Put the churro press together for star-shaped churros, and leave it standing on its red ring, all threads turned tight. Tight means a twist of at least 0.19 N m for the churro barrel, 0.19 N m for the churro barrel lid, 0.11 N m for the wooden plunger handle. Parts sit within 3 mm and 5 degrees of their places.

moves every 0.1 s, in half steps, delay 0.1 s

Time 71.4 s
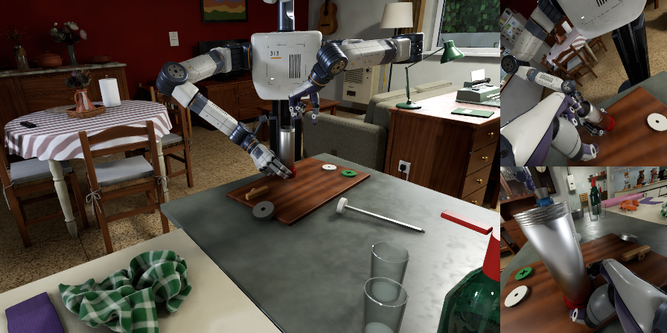C522 R527624535574567505507500400057t515511624i524583625m507582626r490543556l478541551e426541565 L547573522499600499571500429036t515488624i515418625m506457574r490460566l479461560e632522545

L592502432500482497500t500491500i500511500
L592504432499474498500t500493500i500505500e540502524
L592504432499464498500t500498500i500504500e540496527
L589508432500456500500t500501500i500501500e537498526
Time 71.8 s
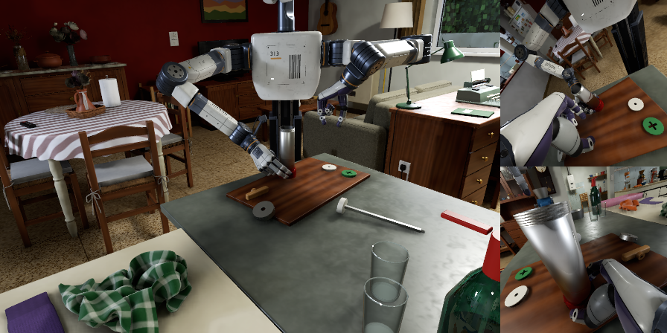C522 R527624535574567505507500400057t515511624i524583625m507582626r490543556l478541551e426541565 L567573508499600499581500441020t515477624i515428625m506457574r490460566l479461560e640522550

L589512432500452500500t501495499i501509499r500500499l500500499
L591514431500450500500t500499500i500502500r499500500l500501500
L590516433499450498500t501489498i501511498m500500499r500500499l500500499
L590520433499450498500t500501500i500497500m500500501r500500501l500500501
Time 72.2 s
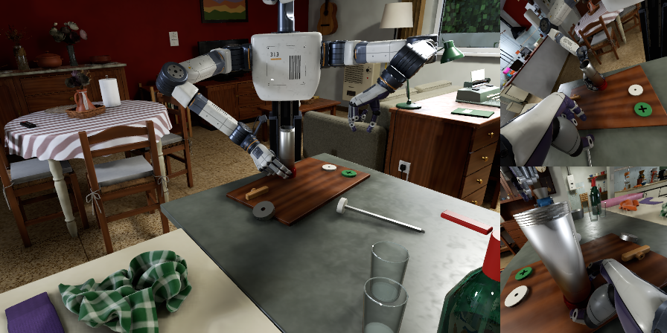C522 R527624535574567505508500400057t515511624i524583625m507582626r490543556l478541551e426541565 L586575493499600500596501473015t515475624i515433625m506457574r490460566l479461559e647525555

L587524433499450498500m500500501e513508510
L587528433500448500500i499494501e509506508
L587532436500446500500e507508505
L586540437499444498500
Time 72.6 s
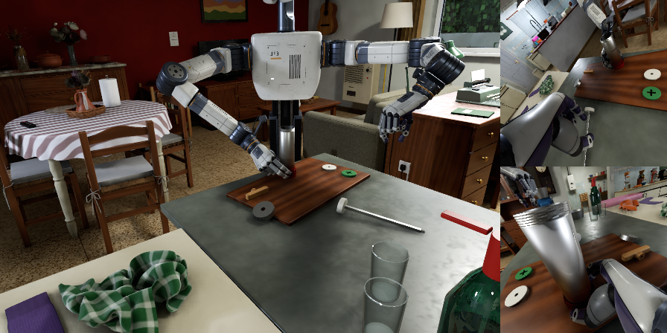C522 R527624535574567505508500400057t515511624i524583625m507582626r490543556l478541551e426541565 L605581479500600500599500511017t515476624i515431625m506457575r490460566l479461560e649527556

L583546437499442498500
L580554440499438498500
L571562444500436500500
L560572453499432498500e501522502
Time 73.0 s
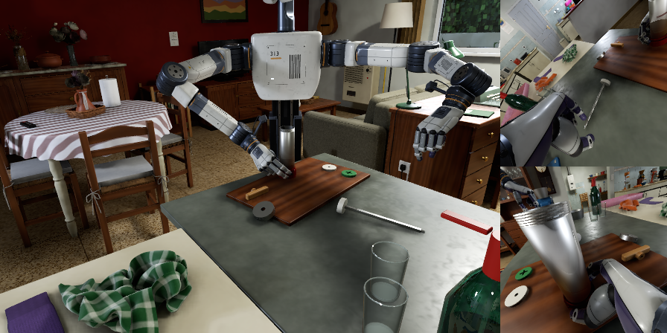C522 R527624535574567505508500400057t515511624i524583625m507582626r490543556l478541551e426541565 L621589468500600500588500547017t515476624i515431625m506457575r490460566l479461560e649530556

Rt503544488 L548582461499430498500e501520502
L534582472497438500500e501520502
L520574481497452500500
L508560491499472498500
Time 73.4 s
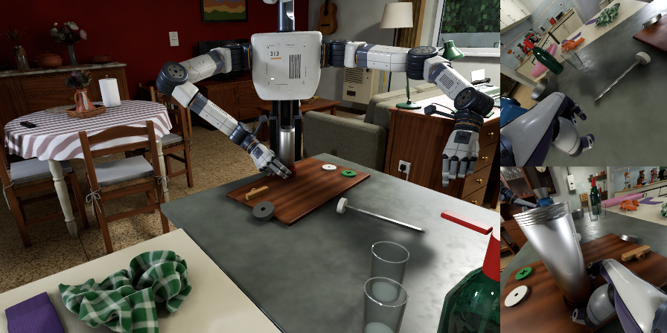C522 R527624535574567505508500400057t515511624i524583625m507582626r490543556l478541551e426541565 L632605459500600501556500583017t515476624i515431625m506457575r490460566l479461560e648535556

L499544496
L497524500
hold
hold
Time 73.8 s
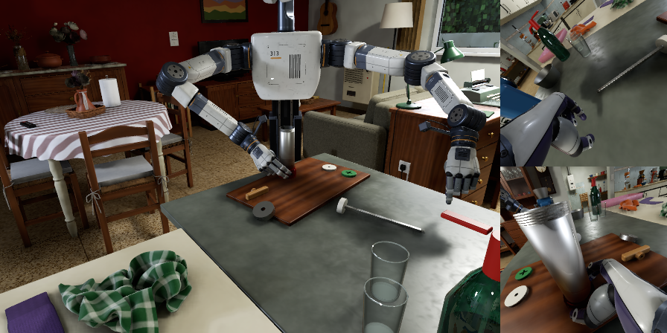C522 R527624535574567506508500400057t515511624i524583625m507582626r490543556l478541551e426541565 L633615458500600500545500589017t515476624i515431625m506457575r490460566l479461560e647539555

hold
R506500501 B501499499
R515500503500498500500 B502497495
R528500506500496500500 B504495490
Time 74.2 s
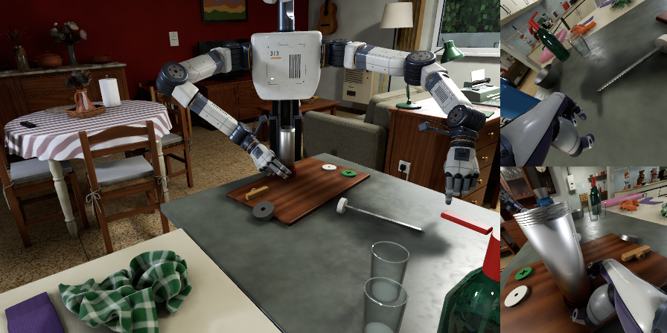C522 R527623535574567505507500400057t515511624i524583625m507582626r490543556l478541551e426541564 L633615458500600500546500589017t515476624i515431625m506457575r490460566l479461560e646539554

R536500509499494498500 B506493486
R544500513499492498500 B508491483
R548502515500492500500 B509490482
R549502512500492500500 B509490481
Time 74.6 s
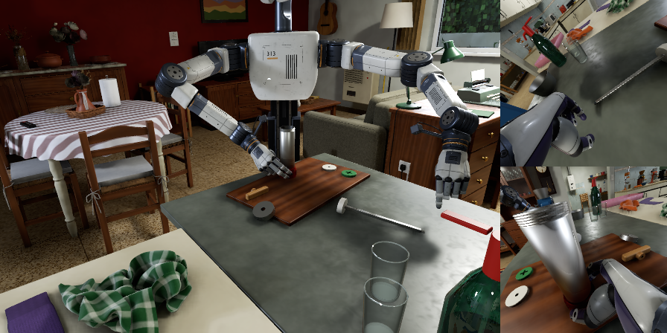C522 R527623535574567506508500400057t514511624i524583625m507582626r490543556l478541551e425542563 L622615452500600500549500587017t515476624i515431625m506457575r490460566l479461560e640539549

R543500511500494500500 B508491482
R536500509500494500500 B507492485
R528500508 L500500500 B505495490
R517500504 B503497494
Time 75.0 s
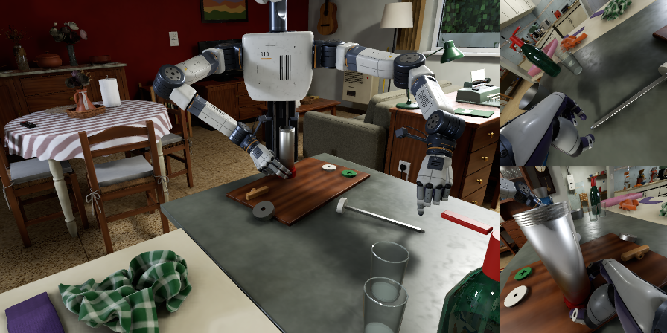C522 R527624535574567506508500400057t515511624i524583625m507582626r490543556l478541551e424543560 L608615445501600500554500584017t515476624i515431625m506457575r490460566l479461560e630539540

R507500502
hold
hold
hold
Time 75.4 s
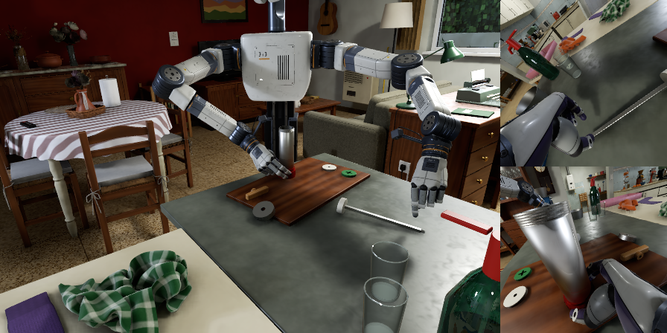C522 R527623535574567505507500400057t515511624i524583625m507582626r490543556l478541551e424543560 L605615443501600500554500584017t515476624i515431625m506457575r490460566l479461560e628539539

hold
R500500500 L500514500t500496500i500505500
L501530502
L501544502t500496500
